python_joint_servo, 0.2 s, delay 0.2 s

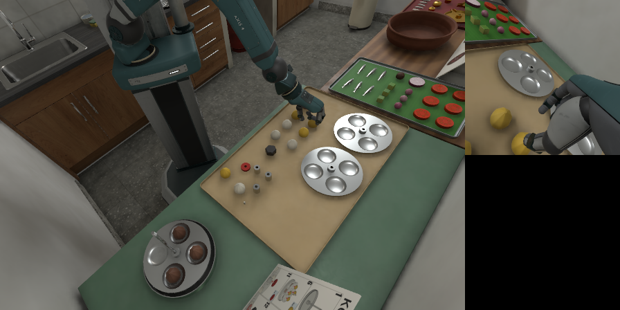R joints -56 52 99 -9 11, 387 520 77, -8 9 -99, 68 73 1, 24, tips 15 20 124, 15 74 125, 7 43 74. Torso joints 731. Camera 932 201 705, -61 3 -79, 23 96 -14
arm.servo_j([-0.975, 0.907, 1.735, -0.165, 0.199])
arm.gripper.move(0.024)
arm.move_thumb(0.015, 0.020, 0.124)
arm.move_index(0.015, 0.074, 0.125)
arm.move_middle(0.007, 0.043, 0.074)
torso.move(0.731)

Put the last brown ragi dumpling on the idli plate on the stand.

arm.servo_j([-1.139, 0.914, 1.760, -0.197, 0.262])
arm.move_index(0.015, 0.073, 0.125)
